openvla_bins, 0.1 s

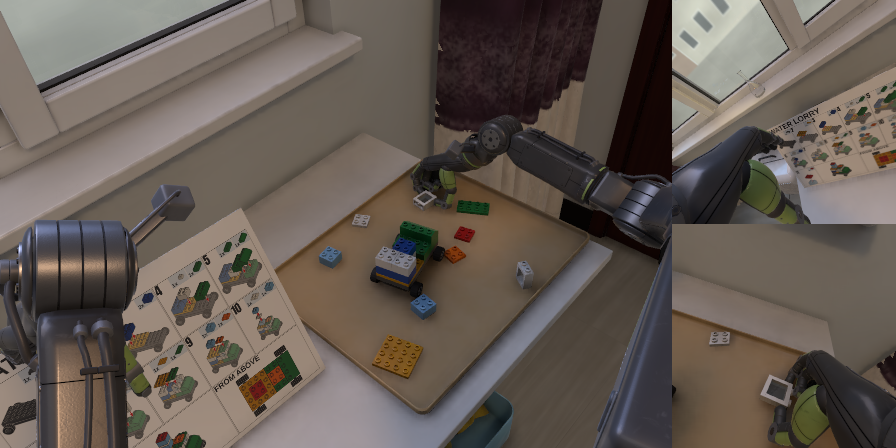R 194 -47 1260, -18 85 49, -61 -49 62, 18, tips 17 23 106, 17 67 108, 6 44 74, -10 40 66, -22 39 59. L -232 132 584, 10 73 67, 84 30 -45, 96, tips 15 12 123, 21 -106 124, 4 -106 125, -13 -107 122, -28 -104 102. Base. Camera 835, -9 -73 -67

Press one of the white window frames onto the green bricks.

128 128 128 128 128 128 4 128 130 128 128 128 128 128 128 128 128 128 128 128 128 128 128 128 128 128 128 128 255 128 128 128 128 128 128 128 128 128 128 128 128 128 128 128 128 128 128
